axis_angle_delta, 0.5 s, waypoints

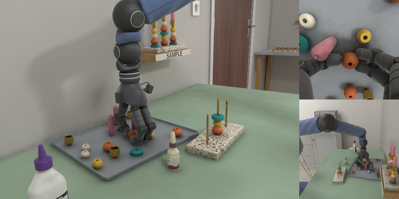R 819 -260 13, -1 0 -100, -89 46 1, 24, tips 0 -25 158, 15 21 160, -15 22 160. Base. Camera 461 391 343, 40 -87 -27, -91 -41 -4

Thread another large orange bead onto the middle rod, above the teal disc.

position: -2.7 -1.2 9.0; gripper: 2.0; thumb: 0.0 0.1 -0.1; index: 0.0 0.0 0.0; middle: 0.0 -0.2 -0.1
base: 0.0 0.0 0.0
